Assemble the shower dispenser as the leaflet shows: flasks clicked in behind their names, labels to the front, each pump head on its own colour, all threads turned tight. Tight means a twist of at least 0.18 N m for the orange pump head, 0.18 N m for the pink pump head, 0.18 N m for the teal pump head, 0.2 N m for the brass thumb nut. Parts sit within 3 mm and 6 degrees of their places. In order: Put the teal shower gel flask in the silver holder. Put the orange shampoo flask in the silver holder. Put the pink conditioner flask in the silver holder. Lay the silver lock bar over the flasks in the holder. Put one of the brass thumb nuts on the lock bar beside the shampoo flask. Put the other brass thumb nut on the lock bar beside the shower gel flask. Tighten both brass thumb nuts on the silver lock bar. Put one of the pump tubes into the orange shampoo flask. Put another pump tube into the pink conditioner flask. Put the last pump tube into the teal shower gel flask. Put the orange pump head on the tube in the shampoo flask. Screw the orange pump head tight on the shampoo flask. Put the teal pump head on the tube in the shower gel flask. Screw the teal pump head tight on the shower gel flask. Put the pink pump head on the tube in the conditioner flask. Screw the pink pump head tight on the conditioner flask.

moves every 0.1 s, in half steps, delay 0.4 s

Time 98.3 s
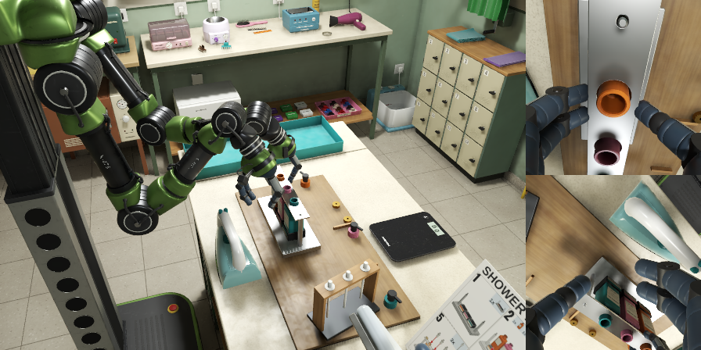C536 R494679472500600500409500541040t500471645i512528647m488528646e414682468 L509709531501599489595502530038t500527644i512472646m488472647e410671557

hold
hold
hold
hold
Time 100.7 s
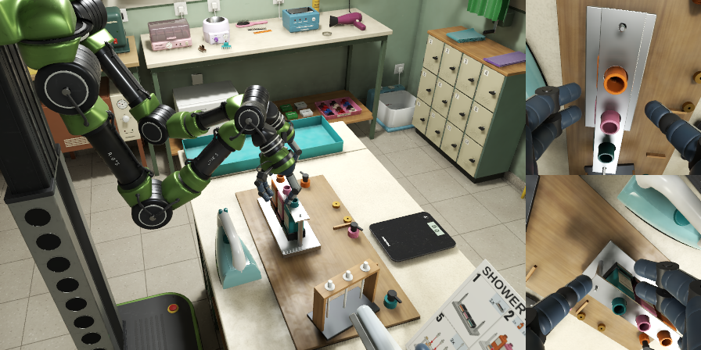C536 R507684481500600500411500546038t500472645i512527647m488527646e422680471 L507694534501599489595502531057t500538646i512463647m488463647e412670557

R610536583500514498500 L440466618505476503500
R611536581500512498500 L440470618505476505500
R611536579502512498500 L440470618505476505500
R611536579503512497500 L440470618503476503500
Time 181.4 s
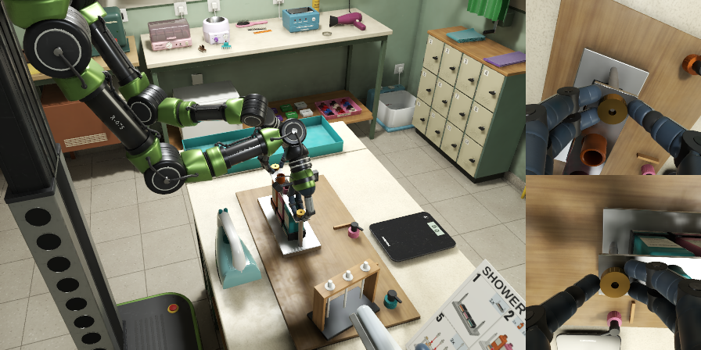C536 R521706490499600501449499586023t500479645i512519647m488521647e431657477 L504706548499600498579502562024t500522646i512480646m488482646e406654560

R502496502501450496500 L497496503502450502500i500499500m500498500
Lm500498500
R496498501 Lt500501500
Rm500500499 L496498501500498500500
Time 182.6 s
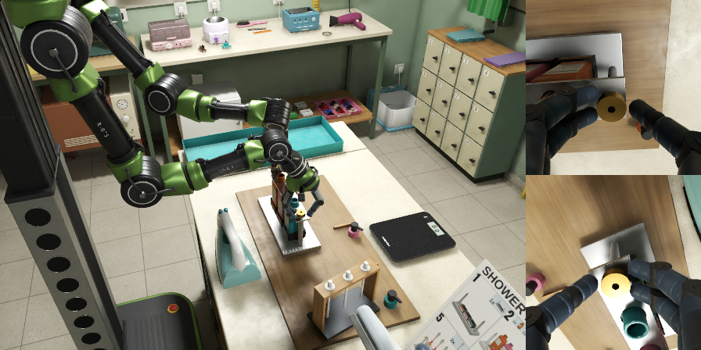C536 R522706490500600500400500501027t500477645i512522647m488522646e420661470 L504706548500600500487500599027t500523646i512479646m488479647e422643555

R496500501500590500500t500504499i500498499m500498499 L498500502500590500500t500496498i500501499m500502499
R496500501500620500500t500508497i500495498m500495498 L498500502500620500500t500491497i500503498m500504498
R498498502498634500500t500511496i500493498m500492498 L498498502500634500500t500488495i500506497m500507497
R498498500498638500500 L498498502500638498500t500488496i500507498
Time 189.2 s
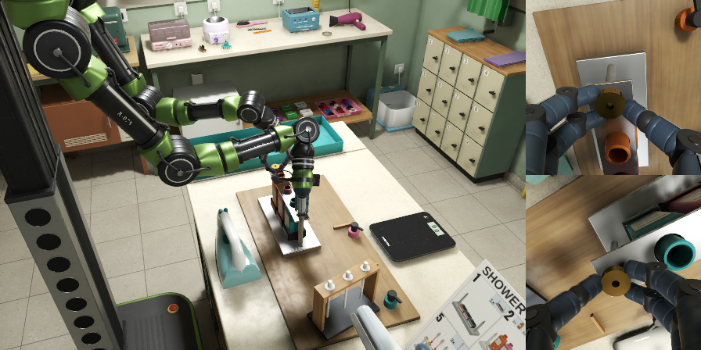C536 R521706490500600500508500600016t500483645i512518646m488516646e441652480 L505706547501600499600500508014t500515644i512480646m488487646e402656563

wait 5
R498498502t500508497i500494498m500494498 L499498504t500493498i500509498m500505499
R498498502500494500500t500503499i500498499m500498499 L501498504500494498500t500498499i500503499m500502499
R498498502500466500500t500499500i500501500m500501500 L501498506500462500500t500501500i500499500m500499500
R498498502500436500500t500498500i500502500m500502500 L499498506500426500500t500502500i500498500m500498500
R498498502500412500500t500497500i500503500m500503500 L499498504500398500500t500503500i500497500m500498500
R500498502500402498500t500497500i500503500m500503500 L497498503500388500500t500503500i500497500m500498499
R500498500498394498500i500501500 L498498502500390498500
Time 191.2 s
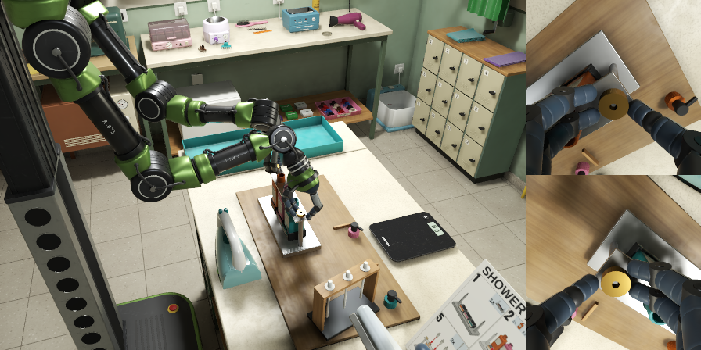C536 R522706491499600500410499544026t500478645i512521646m488521647e425659474 L505706548501600499534500594025t500521645i512477646m488480646e414649556

Lm500499501
Lt500499500i500501500
hold
hold
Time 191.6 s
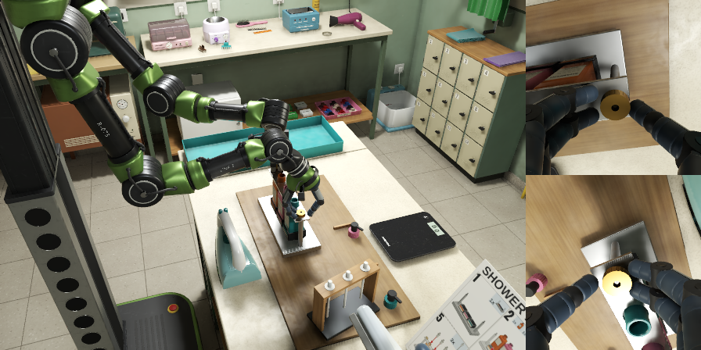C536 R522706491500600500400500502027t500478645i512522646m488522647e421660471 L505706548501600499493501600026t500522645i512478646m488480646e421644555

hold
Rt500505500i500496500m500495500 L496498501t500501501i500504501m500505500
R498500502 L496498501500502502500
R498500502500502500500t500505500i500496500m500495500 L493498503t500501500i500505500m500505500
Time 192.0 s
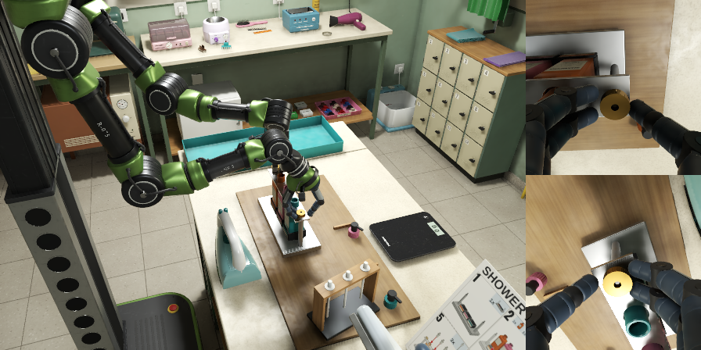C536 R522706491500600500400500501027t500478645i512522646m488522647e420661470 L505706548501600500486501599026t500522645i512479646m488479647e423642554

R496500501500508500500t500505500i500495500m500500499 L493498503502506502500i500506500m500506500
R496500499500540502500t500501500i500500501m500499500 L495498503502524500500i500506500m500505500
R496500499500576502500t500504498i500498499m500496499 L498498502500546500500i500501500m500502500
R496498499500604500500t500508497i500496498m500492498 L497500503500564500500t500496499i500503498m500502498
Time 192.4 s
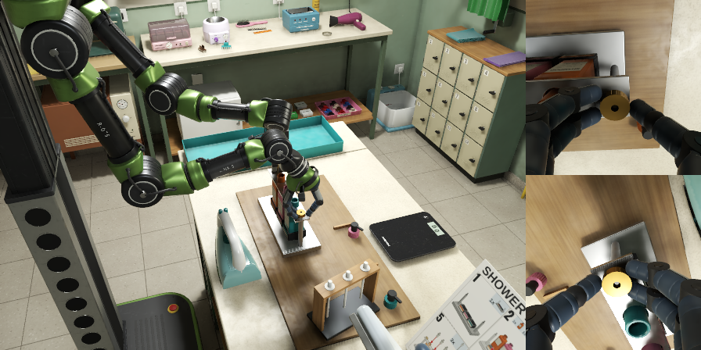C536 R522706491500600500400500502020t500482645i512519646m488519647e420661470 L504706548501600500486501599023t500523646i512482647m488483647e423642554

R496498501498616500500t500510496i500494497m500491497 L497500503500572500500t500492498i500506497m500504498
R498498502498618500500t500510496i500494498m500491497 L497498503500576500500t500489497i500509497m500507497
R498496502498616500500t500510496 L498498502500580498500t500491497i500509497
R498496502498612500500 L498498502500586498500i500510496m500508497
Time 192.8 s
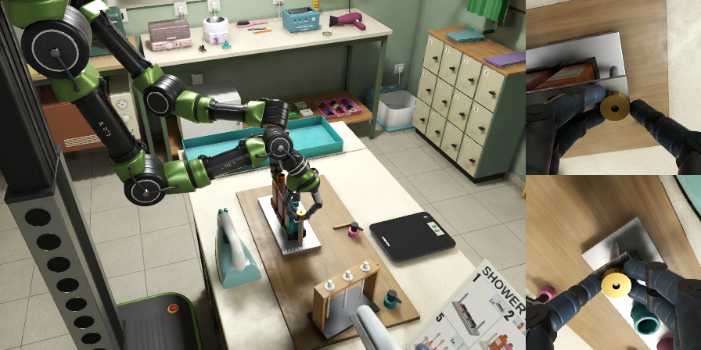C536 R522706490499600501404499528019t500482645i512518647m488518647e422660471 L504706548500600500503500600020t500523645i512484648m488486647e421644554

R498496502498608500500 L498498502500594498500
R498496502498604500500 L498498502500602498500
R498496502498594500500 L500498502500608498500
R498496502498566500500 L500498502498614498500
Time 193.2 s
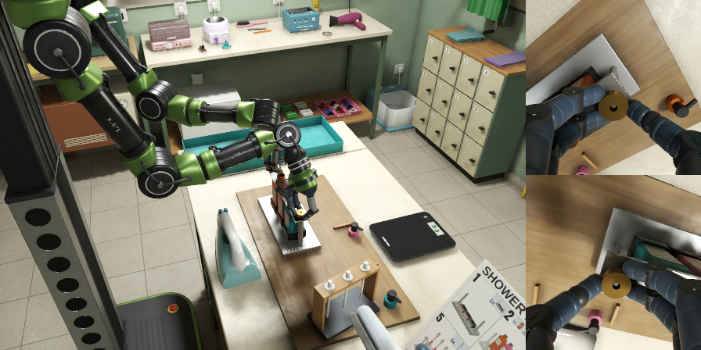C536 R521706490500600501443499582017t500483645i512517646m488518646e429658476 L504706548499600500546500589016t500519645i512484647m488488646e414649556

L500498502498610498500
L502496502498578498500
L502496502499542496500
hold
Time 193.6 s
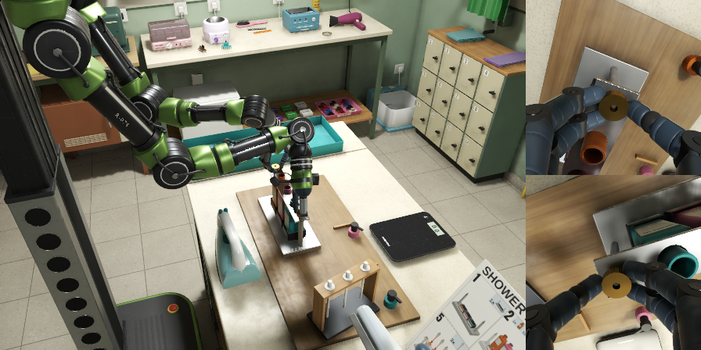C536 R521706490500600500498500600017t500483645i512517646m488518646e438653479 L504706547499600500588501548016t500519644i512484647m488488646e406654560

hold
hold
R500496502500502500500
hold
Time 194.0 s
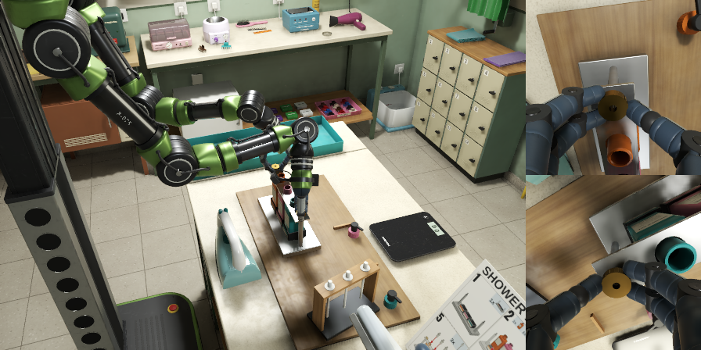C536 R521706490500600500508500600017t500483645i512517646m488518646e440652480 L504706547500600500600500507016t500519644i512484647m488488646e402656563

L502498502500500500500
R498496502500500500500
hold
L498498502
hold
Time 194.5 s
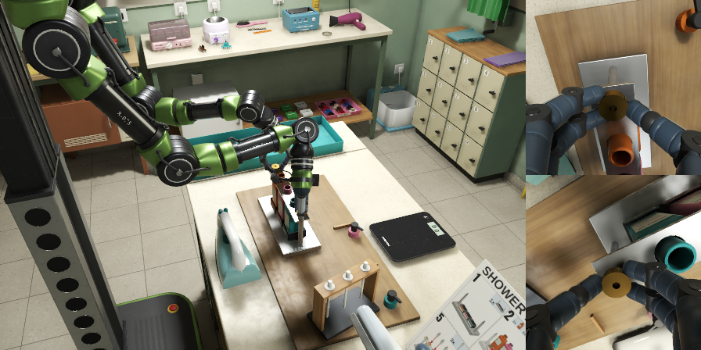C536 R521706490500600500508500600017t500483645i512517646m488518646e441652480 L504706548500600500600500506016t500519644i512484647m488487646e401656563

hold
hold
L498498502
hold
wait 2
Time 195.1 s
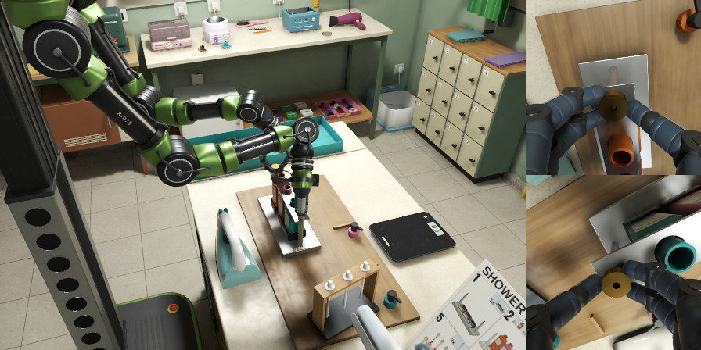C536 R521706490500600500508500600017t500483645i512517646m488518646e440652480 L504706548500600500600500506016t500519644i512484646m488488646e401656563

Rt500507497i500496498m500494498 L500498502t500495498i500507498m500505498
R498496502500494500500t500502500i500499500m500498500 L502498502500492500500t500498500i500502500m500502500
R500496502500466500500t500499500i500501500m500501500 L502498502500460500500t500501500i500499500m500499500
R500498502500436500500t500498500i500502500m500502500 L501498504500424500500t500502500i500498500m500498500
R500498502500412500500t500497500i500503500m500503500 L499498504500398500500t500503500i500497500m500498500
R498500502500402500500 L500498502500388500500
R498498502500394500500i500501500m500502500 L498498500500390498500t500501500i500498500m500500499
R498498502500390498500 L498498500502394498500t500498500
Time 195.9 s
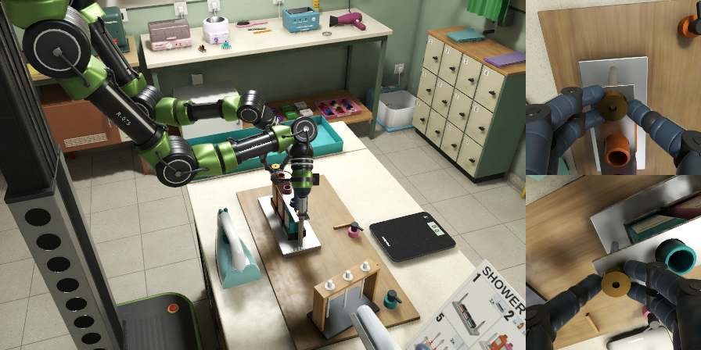C536 R521706490500600500498500600020t500482645i512518646m488518647e440652480 L504706548500600500598500518019t500520645i512483647m488486647e402656563

R498498500500386498500t500499500 L498498502502404498500
R498498500500382498500 L498496502502412500500
R498498502500380498500i500501500 L498498502500418500500
R498498502501386496500t500499500 L498498502500422500500
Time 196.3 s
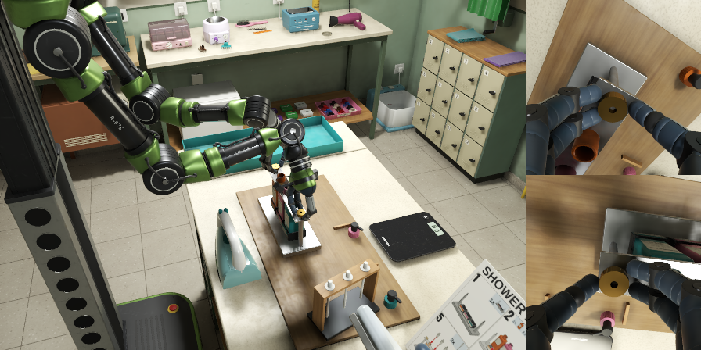C536 R521706491499600500443499582025t500479645i512520646m488521647e432656477 L504706548500600499569501572023t500522645i512481647m488483646e408653559

R500498500501420496500 L496498501502426500500
L496496501502432502500t500499499
L496496501500452502500
R496498501500496500500 Lt500498499
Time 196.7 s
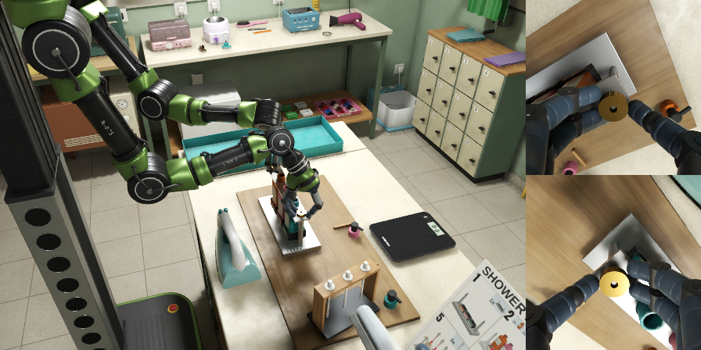C536 R521706491498600500404498527026t500478645i512521646m488521647e423660473 L504706548500600499524500597022t500521645i512480647m488483646e415648556

R496498501
L498498502500498500500
hold
Lm500501500
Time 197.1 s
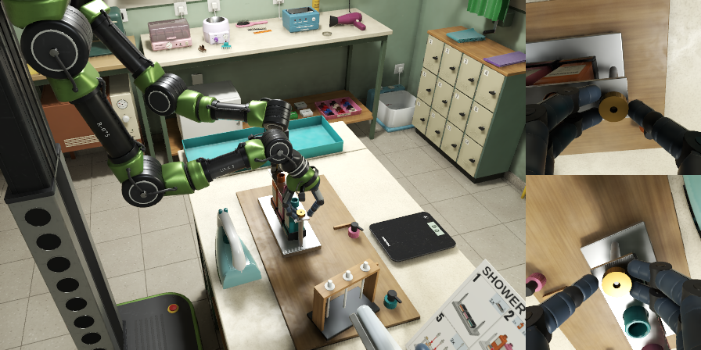C536 R522706491500600500400500501027t500478646i512521646m488521647e420660471 L504706548500600500489500599022t500521644i512480647m488483646e422643554

hold
Rt500505500i500496500m500495500 Lt500503502i500505500m500499501
hold
R498498502500502498500t500505500i500496500m500495500 L496498501500502500500i500505500
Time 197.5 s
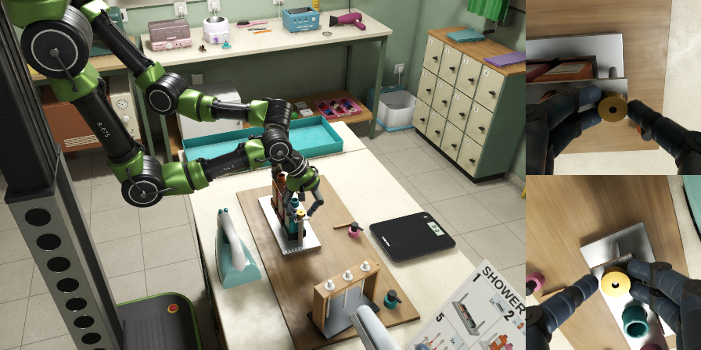C536 R522706491500600500400500501027t500478646i512521646m488521647e420661470 L504706548500600500487500599021t500520644i512480647m488483646e423642554

Ri500496500 Lt500501500i500502500m500499500
R498498502500524500500t500501500i500500501m500499500 L496498501500514498500t500495499i500503499m500504499
R496498499500560500500t500505498i500497499m500495498 L498498502500536498500t500491497i500506498m500507498
R498498500500592500500t500509496i500495498m500492497 L498498502500556500500t500489496i500508497m500509497
R496498499498610500500t500512496i500492497m500490497 L497498503500568500500t500494498i500505498m500504499
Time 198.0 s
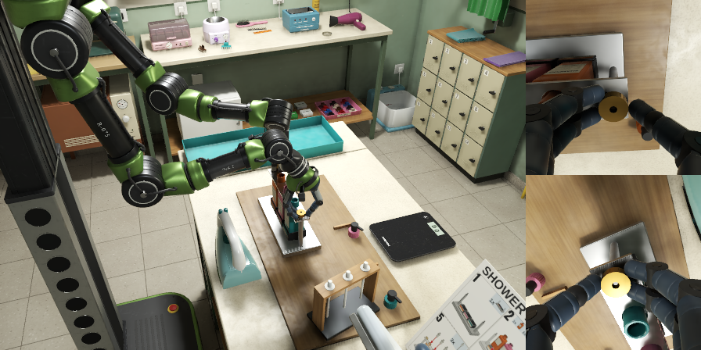C536 R522706491500600500400500501020t500481646i512518646m488518647e420661470 L504706548500600500487500599023t500523646i512484647m488482647e423642554

R498498500498618500500t500511496 L498498502500574500500t500494499i500506498m500505499
R496496501498618500500m500491497 L498498502500578498500i500507498
R496496501498614500500i500494498 L498498502500584498500t500494498
R498496502498610500500 L500498502500588498500t500493498
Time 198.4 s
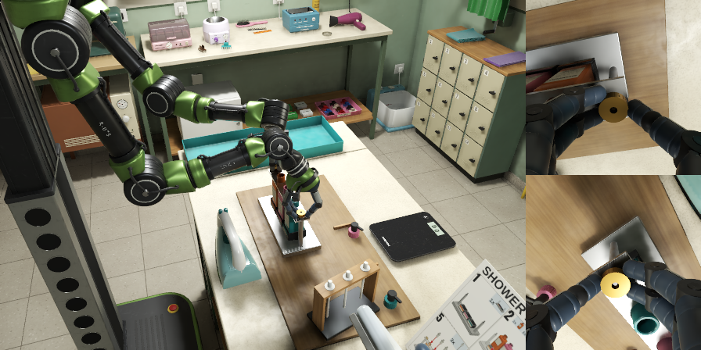C536 R522706491500600501404499528018t500482645i512517646m488517647e422660472 L504706548500600500504500600017t500520645i512485647m488485646e420645555

R498498502498606500500 L500498500500596498500m500506498
R498498502498602500500 L500498500500604498500
R498496502498582500500 L500498500500610500500i500508497
R498496500500550500500 L500498500500614500500t500493497
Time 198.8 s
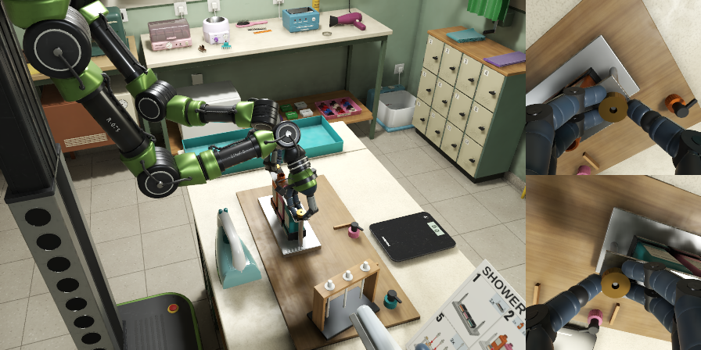C536 R521706490500600501443499582017t500483645i512516646m488517647e430657476 L504706548500600500547500588017t500519645i512485647m488485646e413650557

L500498500498596498500t500492497
L500498500499560496500
Lt500492497i500510496m500508497
hold
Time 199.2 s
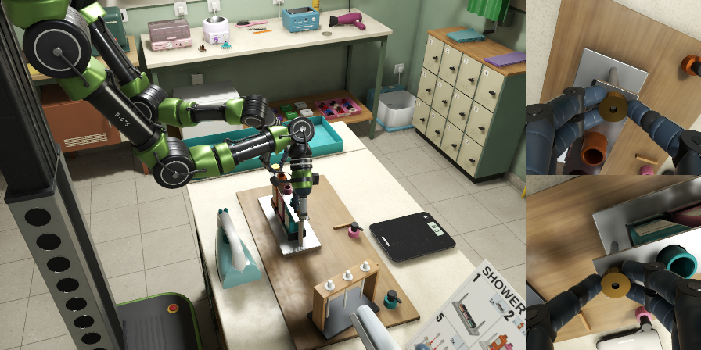C536 R521706490501600500499500600017t500483645i512516646m488517647e439653479 L504706548499600500588501547017t500519645i512485647m488485646e405654561

hold
hold
hold
hold
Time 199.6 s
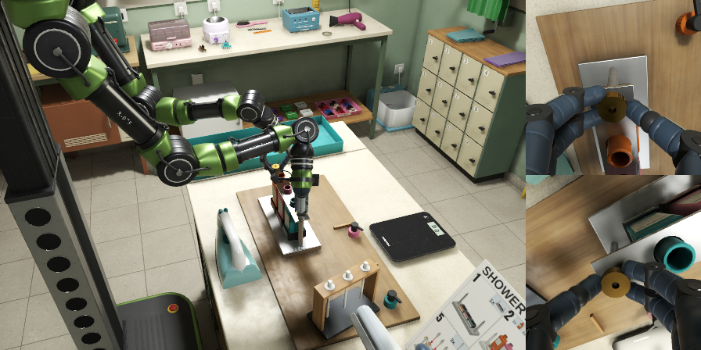C536 R521706490500600500508500600017t500483645i512516646m488517647e440652480 L504706548500600500600500507016t500519645i512485647m488485646e402656563

hold
hold
R498496500
hold
hold
L498498500500500500500
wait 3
Rt500506498i500496499m500495499 L500498500500498500500t500495499i500506498m500505498
R500496500500494500500t500501500i500499500m500499500 L500498500500490500500t500499500i500501500m500501500
R500496500500466500500t500499500i500501500m500501500 L500498500500458500500t500501500i500499500m500499500
R500496500500436500500t500497500i500502500m500502500 L498498500500424500500t500503500i500498500m500498500
R500498500500412500500t500496499i500503499m500504499 L498498500500398500500t500503500i500497500m500498500
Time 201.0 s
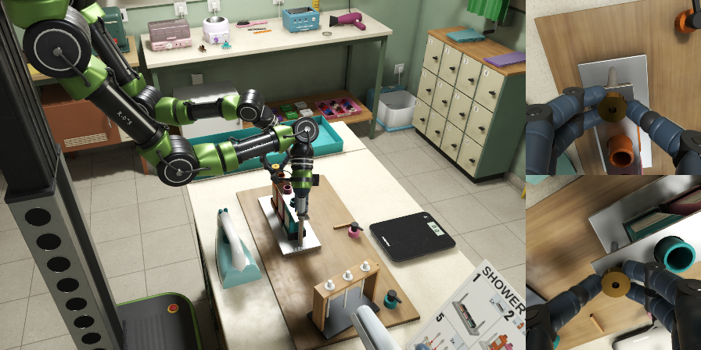C536 R521706490500600500508500600017t500483645i512516646m488517647e440652480 L504706548500600500600500505016t500519644i512485646m488485646e401656564

R498498500498402500500t500497500 L498498502502386500500
R498498500498394500500i500502500 L498498502502388500500
R498498502500390498500i500501500 L497498503502394500500t500498500
R498498502500386498500 L497498503502404500500t500499500i500497500m500497500
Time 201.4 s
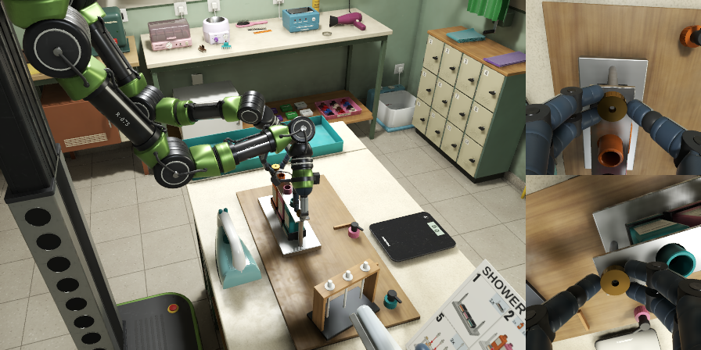C536 R522706490500600500485500599022t500480646i512519647m488519647e438653479 L504706548500600499595500531021t500521645i512482647m488483647e402656563

R498498502500382498500 L497498503502410500500
R498498502500382498500 L498498502502418500500
R498498502500388498500 L496498501502422500500
R500498500501420496500 L496498501502426500500
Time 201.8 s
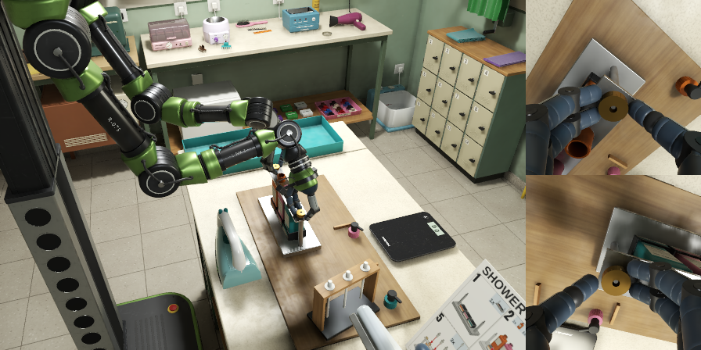C536 R522706490499600500430499572026t500478646i512521646m488522646e429657476 L504706548500600499558501581023t500521645i512481647m488481647e409652558

R500498500501456496500 L496496501502432500500
R498498500500484498500 L498496502502452500500
L497498503
hold
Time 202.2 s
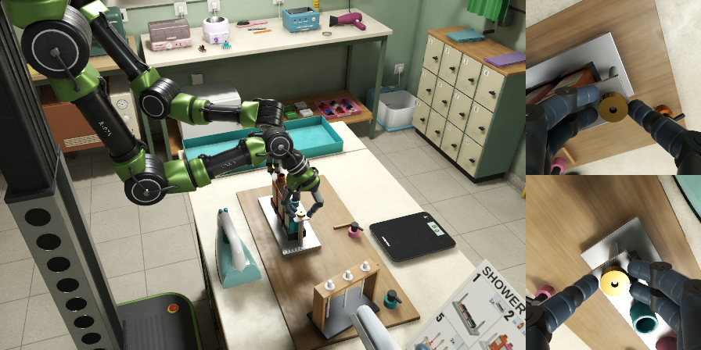C536 R522706491499600500401499513027t500478646i512521646m488522646e422660472 L504706548501600500514500599025t500521645i512479647m488479647e417647555

hold
hold
Lt500501500
hold
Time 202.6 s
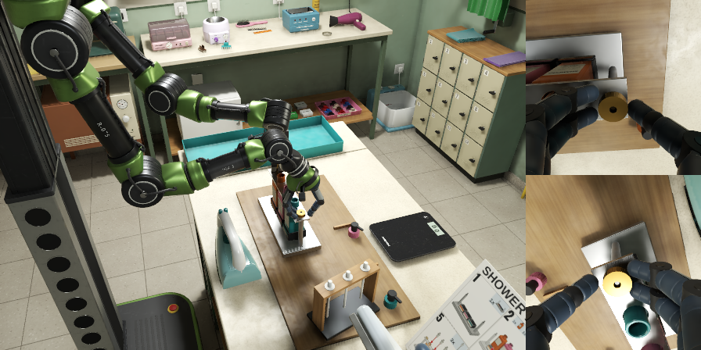C536 R522706491500600500400500501027t500478646i512521646m488522646e420661470 L504706548500600501487499599025t500521645i512478647m488479647e423643554

R498500502
R495500503
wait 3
Rt500504500i500497500m500497500 L496498501498500500500t500497501i500505500m500505500
R498498502500502500500t500505500i500496500m500496500 Lt500496501
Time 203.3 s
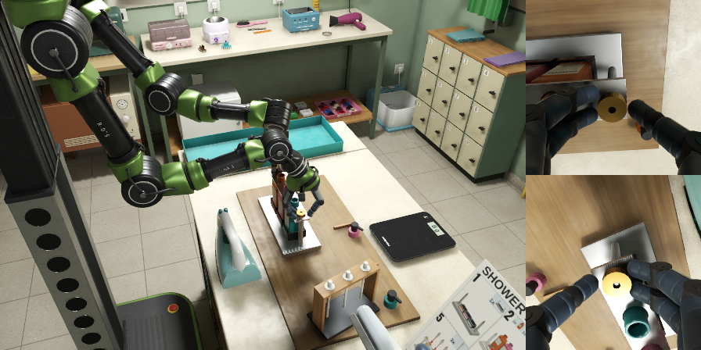C536 R522706491500600500400500501027t500478646i512521646m488522646e420661470 L504706548500600501487499599026t500522645i512478647m488479647e423642554

Rt500505500m500496500 L498498502498502500500t500496500i500505500m500505500
R498496502500508500500i500496500m500496500 L498498502498506500500t500494500i500506500m500506500
R498498500500540502500t500500499i500496500m500496500 L498498502500524500500t500499500i500506500m500501500
R498498500500576502500t500502499i500500501m500501500 L498498502500546500500t500497499i500502499m500503499
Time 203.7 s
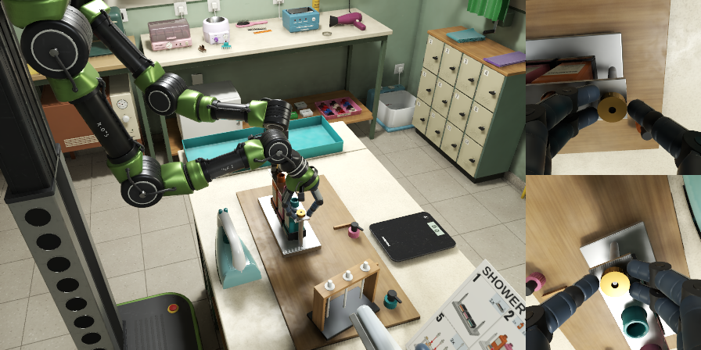C536 R522706491500600500400500501024t500479646i512520646m488521646e420661470 L504706548500600500487500599023t500521646i512480647m488481647e423642554

R498498500500604500500t500507498i500498499m500498499 L498500502500564500500t500492496i500505497m500505497
R498498500498616498500t500511497i500496498m500494498 L498500502500572500500t500488495i500507496m500508496
R498498502498618498500t500513496i500493497m500492497 L498498502500576500500i500508497m500508497
R496496501498616500500m500492497 L498498500500580498500
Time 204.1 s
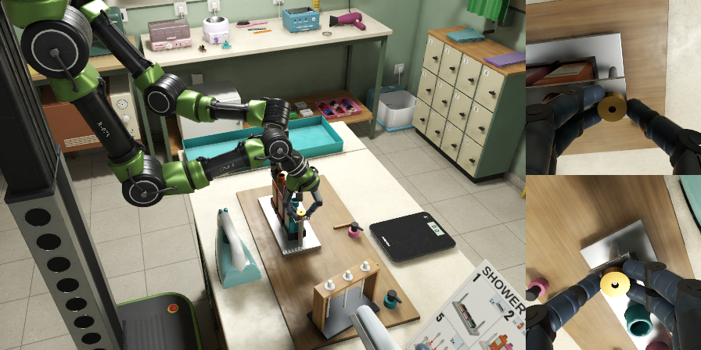C536 R522706491499600500401499514019t500481646i512517647m488518647e421660471 L504706548500600500495500600018t500519646i512484648m488483647e422643555

R496496501498612500500t500511496 L498496500500586498500i500508497
R496496501498608500500 L498498500498592498500
R496496501498604500500 L498498500498600498500
R496496501500594502500 L498498500498606498500
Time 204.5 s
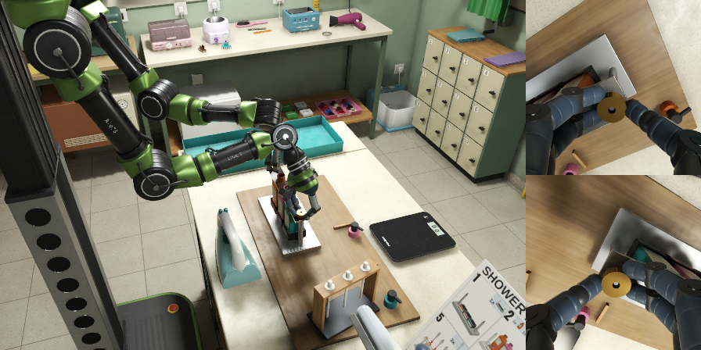C536 R522706490500600501430499572017t500483645i512517646m488517646e426659474 L504706548499600499536501593016t500518645i512484646m488484646e416648556

R498496502500566502500 L498498498500612498500
R498496502500536502500 L498496500500608498500
L498496500499578496500
L498496500499542496500
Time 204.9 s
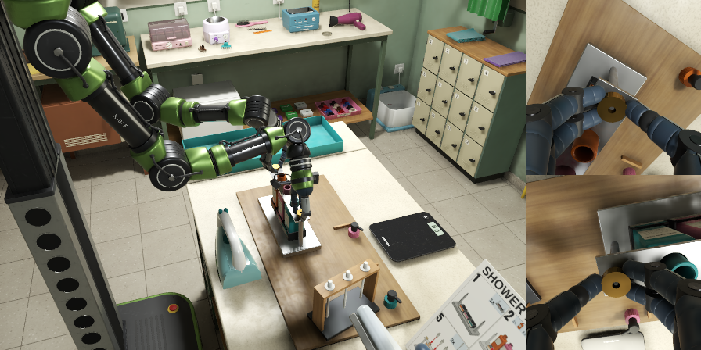C536 R521706490501600500486500599017t500483645i512517646m488517646e435655478 L504706548499600499580501561016t500518645i512484646m488484646e408653559

R498496502
hold
hold
hold
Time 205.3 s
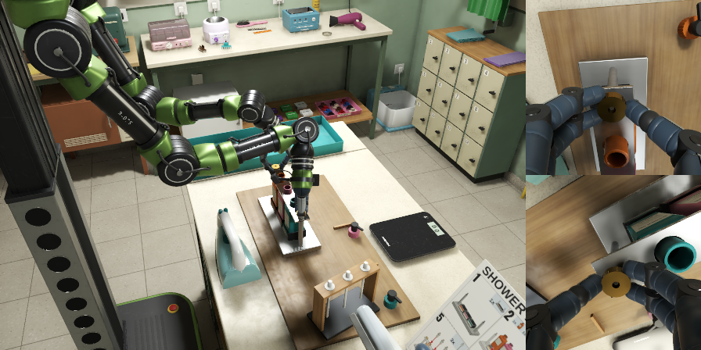C536 R521706490500600500508500600017t500483645i512517646m488517646e440652480 L504706548500600500600500510016t500518645i512484646m488484646e402656563

Rt500505498i500496499m500496499 L498498500500498500500t500495499i500504499m500504499
R498496502500494500500t500501500i500499500m500499500 L498498500500492500500t500501500i500501500m500501500
R498496502500466500500t500499500i500502500m500502500 L498498500500460502500t500502500i500499500m500499500
R498498502500436500500t500498500i500503500m500503500 L498498500500424502500t500503500i500497500m500497500
R498498502500412500500t500497500i500504500m500504500 L498498500500398500500t500503500i500496500m500497500
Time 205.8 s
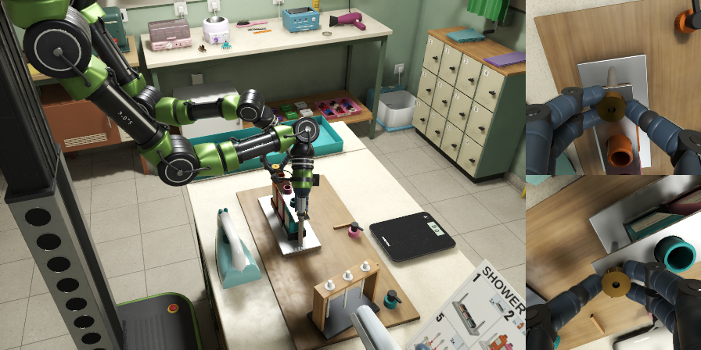C536 R521706490500600500508500600017t500483645i512517646m488517646e441652480 L504706548500600500600500506016t500518645i512484646m488484646e401656564

R498498500500402500500i500502500m500502500 L498498502502388500500
R498498500500394498500i500501500 L497498503502390500500
R498498500500388498500t500499500 L497496503502396500500m500498500
R498498502500384498500i500501500 L498498502502406498500
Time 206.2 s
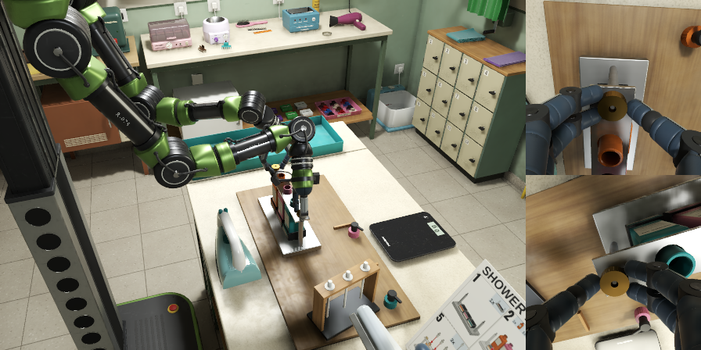C536 R521706491499600500486500599022t500480646i512519647m488519646e438653479 L504706548499600499595501532022t500521645i512481647m488482647e403656562

R498498502500382498500m500501500 L498498502502412500500
R498498502500382498500 L498498502502418500500
R500498500500388498500 L498498502500422500500i500499500
R500498500501420496500t500499500 L498498502500426500500
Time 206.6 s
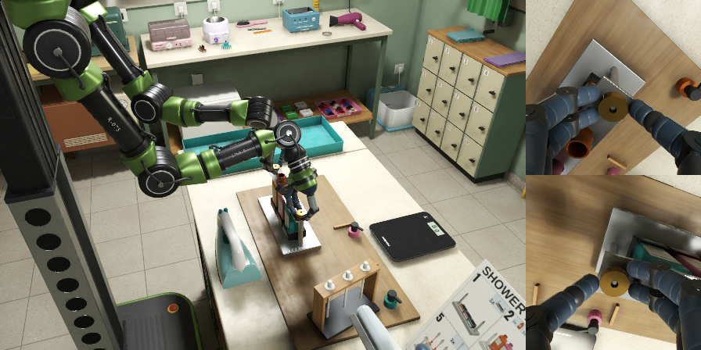C536 R521706491499600500430499572025t500478646i512521647m488521646e429657476 L504706548500600499558501582025t500522645i512479647m488480647e409652558

L498498502500432500500
L497496503502452502500
R498498502500496500500
hold
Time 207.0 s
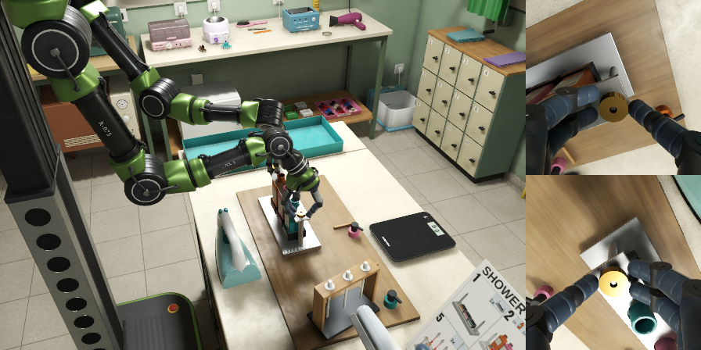C536 R521706491499600500401499513027t500478646i512521647m488522646e422660472 L504706548501600499513501599026t500522645i512479647m488479647e417647556

L496498501500498500500
hold
hold
R496498499t500506499i500495500m500496500 Lt500495500i500505500m500506500
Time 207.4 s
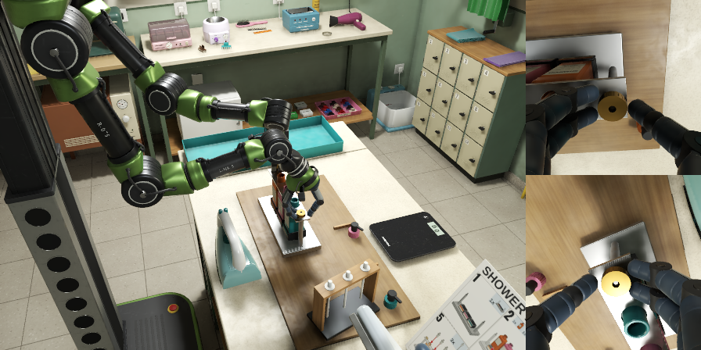C536 R522706491500600500400500501027t500477646i512521647m488522646e420661470 L504706548500600500487500599026t500522645i512479647m488479647e423642554

R496498499500502500500 L498500500498502500500
Rt500506500i500495500m500496500 Lt500495500i500505500m500506500
R496498501500510500500t500499500i500495500m500496500 L498498500500506500500t500501500i500505500m500506500
R496500501500540500500t500501500i500499500m500501500 L498498500500526498500i500505500m500501500
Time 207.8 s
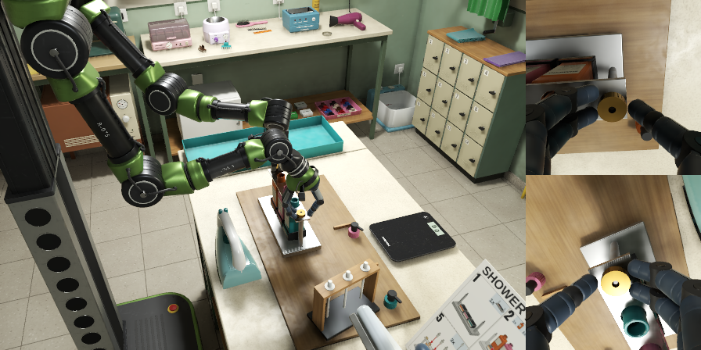C536 R522706491500600500400500501027t500477646i512521647m488522646e420660471 L504706548500600500487500599026t500522645i512479647m488479647e423642554

R496500499500576500500t500505498i500497499m500498499 L498498502500546498500t500496499i500502499m500503499
R498500500500604500500t500510496i500495498m500495498 L498500502500564500500t500491497i500503498m500504498
R498498502498616500500 L499500504500572500500t500489497i500504498m500505498
R498496502498618500500t500510496i500495498m500494498 L498498502500576500500i500505498m500505498
